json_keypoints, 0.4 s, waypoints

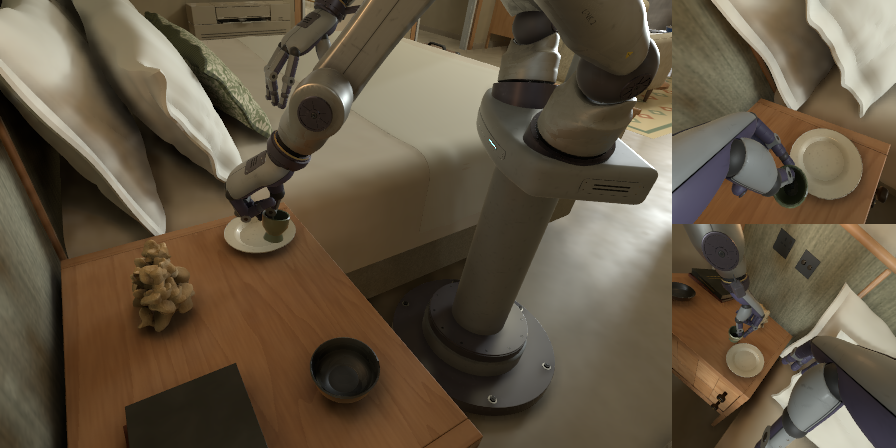R 547 158 235, 0 0 -100, 73 68 0, 106, tips 16 -12 136, 28 115 137, 5 116 138, -18 116 134. L 585 388 92, -7 -21 -98, -99 -12 10, 0, tips 16 -45 136, 23 -57 137, 6 -35 88, -11 -28 71. Camera 418 939 487, 6 -81 -58, -99 -10 4
{"right": {"points": [547.2, 157.7, 354.6, 501.1, 115.0, 234.6, 593.4, 200.2, 234.6], "thumb": [16.4, -12.1, 135.7], "index": [28.4, 114.7, 137.3], "middle": [5.5, 115.8, 137.9], "ring": [-17.6, 115.8, 133.9]}, "left": {"points": [593.5, 412.7, 208.6, 575.0, 386.5, 92.6, 594.7, 389.0, 90.6], "thumb": [16.3, -44.8, 135.9], "index": [22.9, -57.1, 136.8], "middle": [5.5, -35.4, 87.6], "ring": [-11.0, -28.0, 70.6]}}

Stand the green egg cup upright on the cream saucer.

{"right": {"points": [547.3, 157.6, 354.6, 501.2, 115.0, 234.5, 593.4, 200.2, 234.6]}, "left": {"points": [651.9, 339.9, 183.3, 615.7, 329.6, 68.9, 635.2, 329.5, 64.5], "thumb": [17.3, -54.6, 133.2], "index": [22.0, -47.8, 133.2], "middle": [5.5, -34.5, 83.0], "ring": [-10.9, -27.8, 71.0]}}
